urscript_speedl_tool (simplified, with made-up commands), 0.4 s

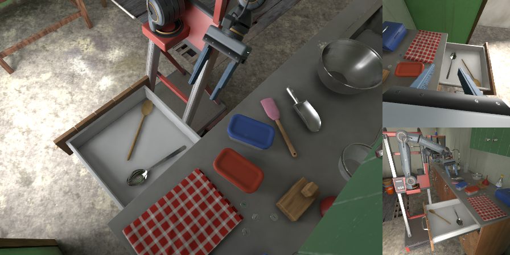R 62 599 419, -41 75 -52, -72 9 69, 76. Camera 1761, 4 90 43, 100 -4 0

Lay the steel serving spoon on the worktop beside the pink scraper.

speedl(in_tool([-0.043, 0.047, 0.233, -0.03, -0.06, 0.11]), a=5)
rq_move(135)
